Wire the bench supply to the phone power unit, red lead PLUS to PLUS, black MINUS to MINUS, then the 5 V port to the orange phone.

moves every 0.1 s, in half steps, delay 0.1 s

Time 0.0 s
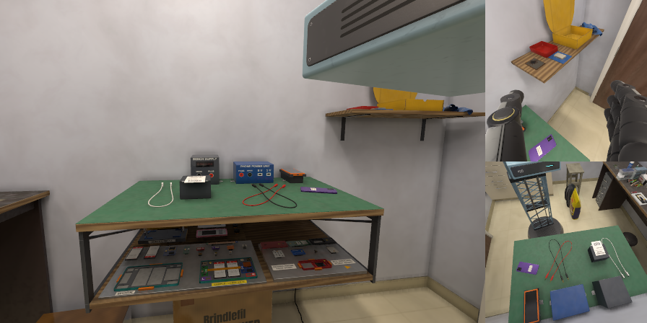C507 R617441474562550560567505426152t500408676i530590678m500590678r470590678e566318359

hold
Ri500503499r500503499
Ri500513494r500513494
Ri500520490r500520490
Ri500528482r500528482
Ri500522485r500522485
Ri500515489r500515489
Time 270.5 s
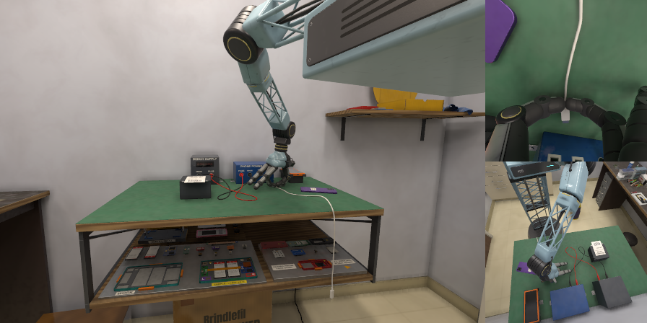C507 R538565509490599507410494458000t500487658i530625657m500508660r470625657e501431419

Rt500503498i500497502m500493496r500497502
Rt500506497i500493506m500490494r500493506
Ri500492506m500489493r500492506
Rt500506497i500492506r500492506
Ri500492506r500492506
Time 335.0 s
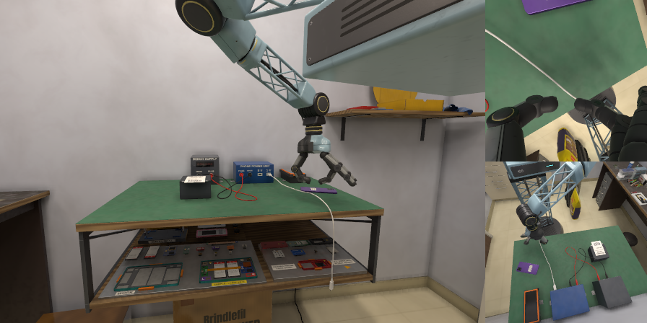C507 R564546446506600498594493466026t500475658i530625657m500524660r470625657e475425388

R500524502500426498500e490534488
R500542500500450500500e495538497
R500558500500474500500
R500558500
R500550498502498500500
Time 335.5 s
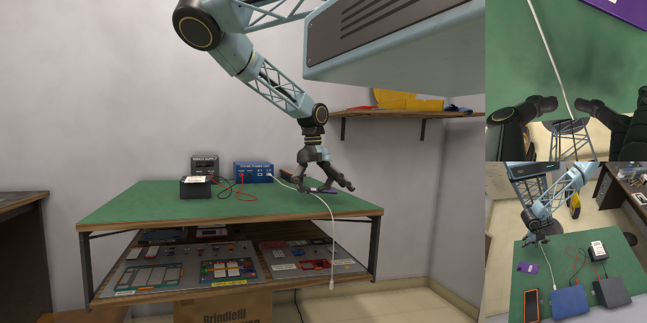C507 R564557446508600500600492506026t500475658i530625657m500524660r470625657e474435388

R500536500
R500524500500500500500
R500512500
R500508500
hold
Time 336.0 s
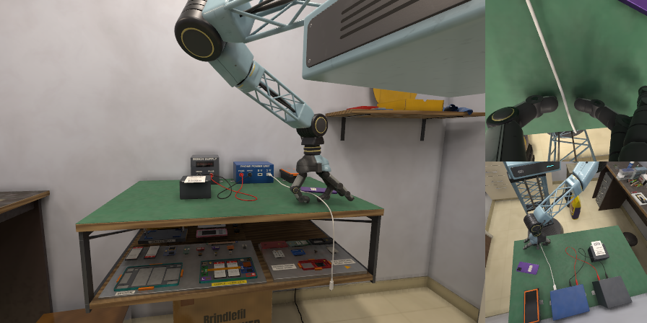C507 R564563446508600500600492506026t500475658i530625657m500524660r470625657e475439389

hold
hold
Rt500502500m500498500
Rt500505500m500495500
Rm500495500
Rt500504500m500495500
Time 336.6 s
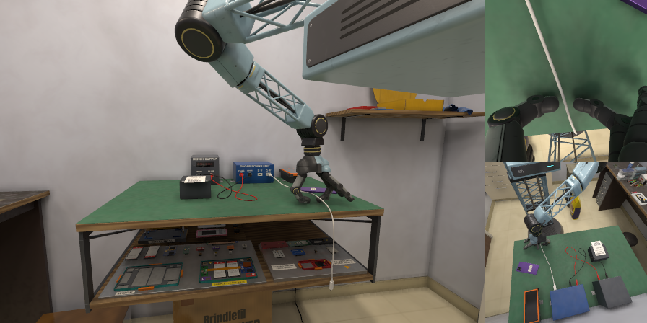C507 R564564446508600500600492506019t500478658i530625657m500520660r470625657e475439389

Rt500503500m500495500
Rt500503500m500495500
Rt500503500m500495500
Rt500504500m500495500
Rt500504500m500495500
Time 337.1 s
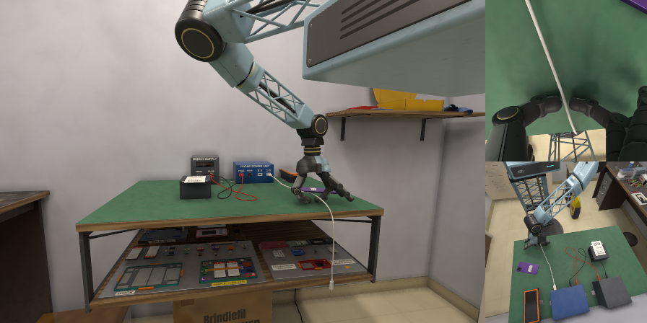C507 R564564446508600500600492506009t500481658i530625657m500514660r470625657e475439389

Rt500504500m500495500
Rt500505500m500495500
Rm500496500
Rt500505499
Rt500502499m500499499
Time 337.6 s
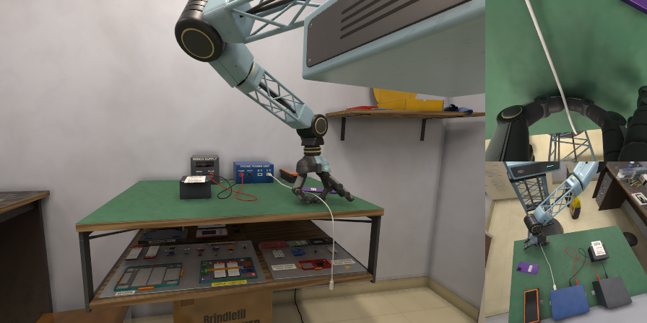C507 R564564446508600500600492506000t500487659i530625657m500508661r470625657e475439389

Rt500502498i500498502m500496498r500498502
Ri500493506r500493506
Rr500493506
Ri500493506r500493506
Ri500494505r500494505
hold
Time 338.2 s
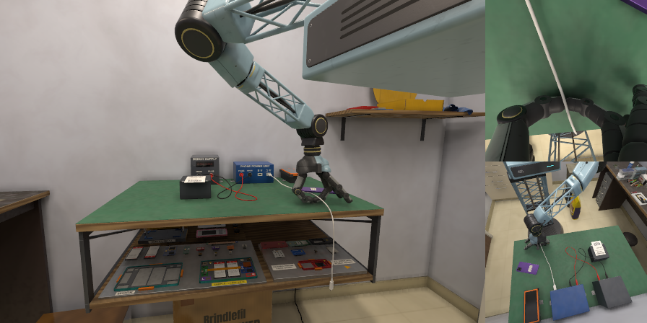C507 R564564446508600500600492506000t500487658i530618663m500507660r470618663e475439389

Ri500498501r500498501
Rr500501499
Rr500500499
Ri500497502r500497502
Rt500501499
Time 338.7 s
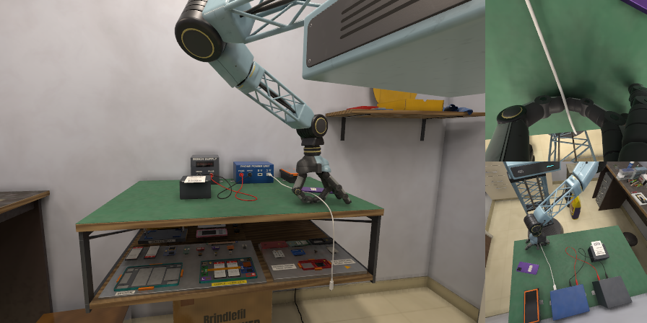C507 R564564446508600500600492506000t500487658i530614665m500507660r470614665e475439389

Rr500497502
R500498500i500498501
R500490500m500498499
R498482500
R496472499
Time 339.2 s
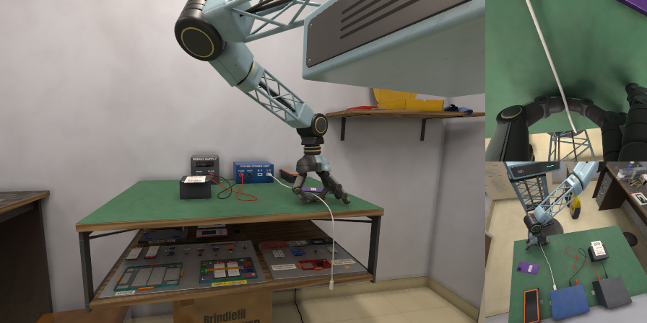C507 R564562446508600500600492506000t500487658i530610668m500507660r470611668e474439389

R496468499e493482492
R496472501t500503498i500498501m500495497r500498501e493488492
R496482501i500493504r500492505
R498488500i500492505r500492505
R498492500t500504498i500492504m500494497r500492505
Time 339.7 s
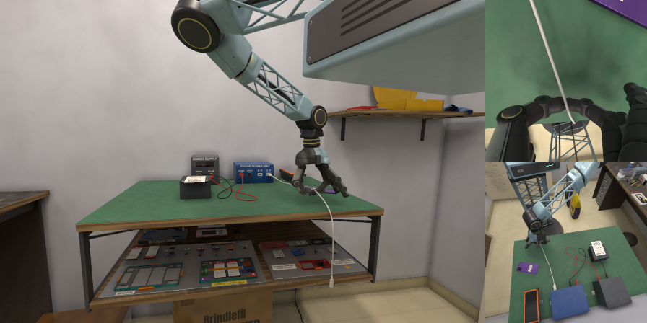C507 R563556446508600500600492506000t500487657i530605671m500506660r470605671e473434386

Ri500492504r500492504
Ri500493504
Ri500495503r500495502
Ri500496502r500496502
R500496498
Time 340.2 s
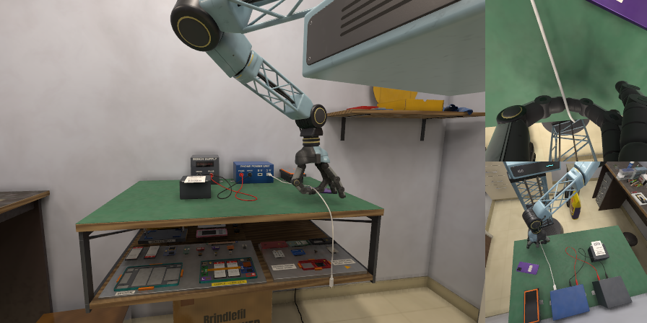C507 R563555446508600500600492506000t500487657i530596676m500506660r470596675e473434386

R498486491r500498501
R494472480
R488458469500502500500
R482450461500504500500
R472446457500504500500
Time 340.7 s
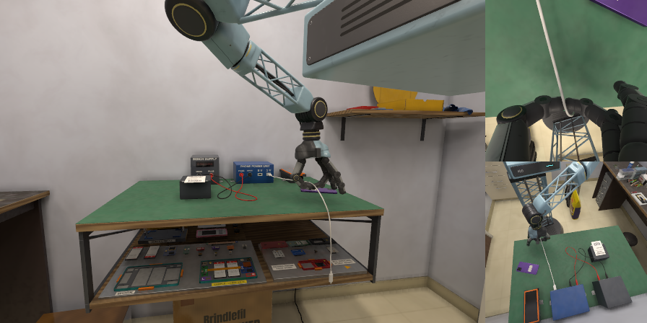C507 R560547441507600501600493504000t500488657i530594676m500506659r470594676e470426380

R464448458500504500500e477454438
R455450460500506500500e478456432
R448452458498508500500e479454426
R441454461498508500500e482452422
R436460464498510502500e480456420
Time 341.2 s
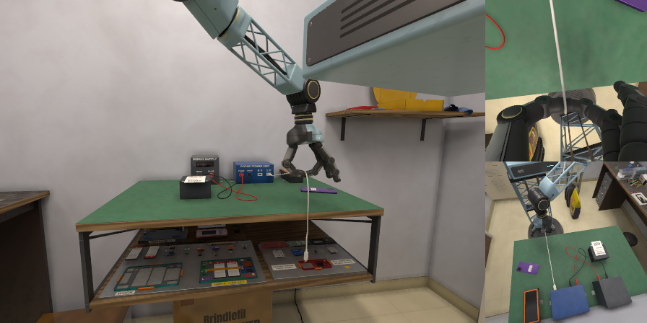C507 R549536431508600500600492499000t500488657i530594676m500506659r470594676e465416366

R427470466500512502500
R420478471500514500500
R411484475500514500500e489476416
R408490478500516500500e490486420
R406492480500518500500e494488425
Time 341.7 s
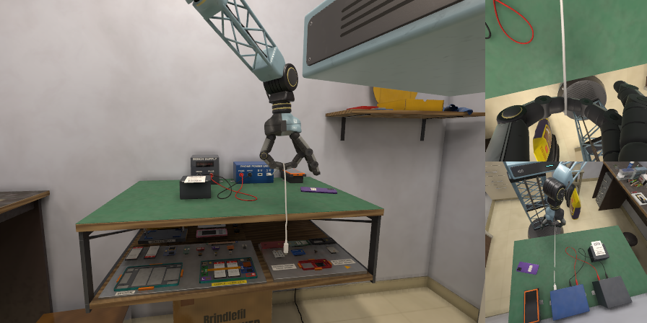C507 R527529423508600500599492486000t500488657i530594676m500506659r470594676e461407340

R406492480498518502500e495490436
R406492480500518502500e497492436
R408494480500518502500e498494440
R406494480500518500500e501496447
R406496482500518500500e500502451
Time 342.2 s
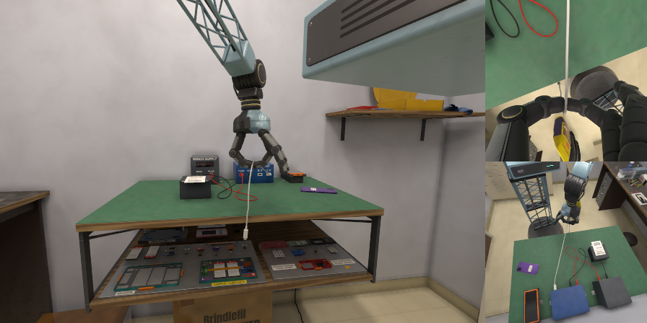C507 R502527418507600498595492469000t500488657i530594676m500506660r470594676e460405324

R405500484500518502500e499504455
R407502484500518502500e500506463
R407502486500518502500e499510465
R411502487500518500500
R429504489500514500500
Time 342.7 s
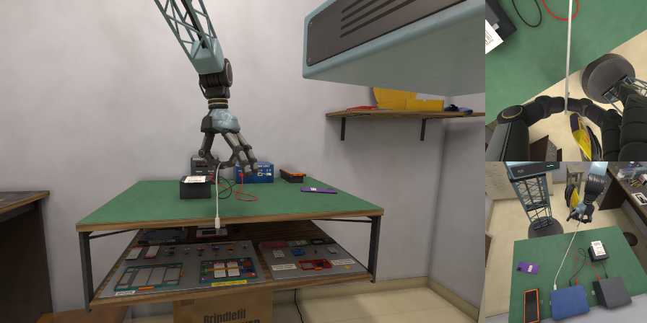C507 R478528415507600497588492454000t500488657i530594676m500506660r470594676e460408314

R450502493500510502500
R470500496502506502500
R482500498
R492500498
hold
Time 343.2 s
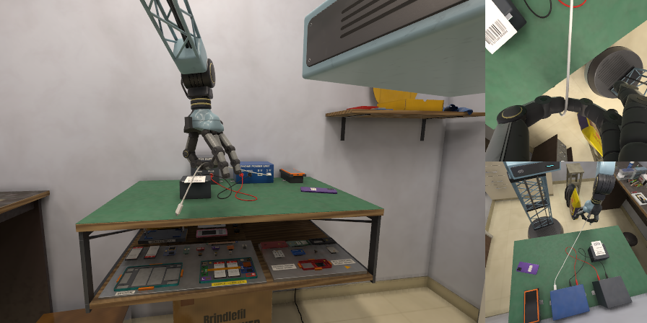C507 R470528414507600497586493449000t500488657i530594676m500506660r470594676e460408312

hold
hold
hold
hold
hold
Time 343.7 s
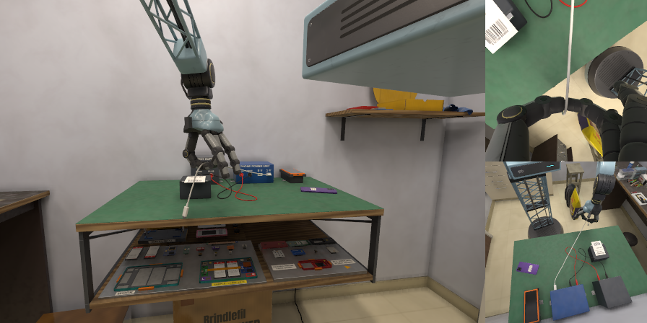C507 R470528414506600497586493450000t500488657i530594676m500506660r470594676e460408312

hold
hold
hold
hold
hold
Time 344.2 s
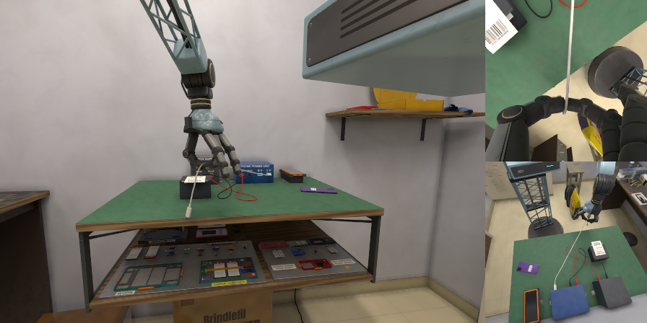C507 R470528414506600497586493450000t500488657i530594676m500506660r470594676e460408312

hold
hold
hold
hold
hold
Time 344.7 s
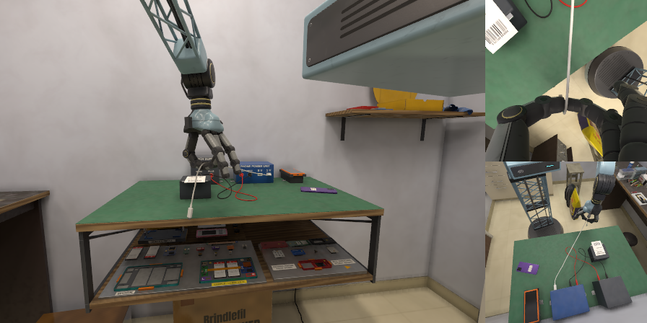C507 R470528414506600497586493450000t500488657i530594676m500506660r470594676e460408312

hold
hold
hold
R482502500500506500500
R463504502500510500500
R440508503500512500500e495522503
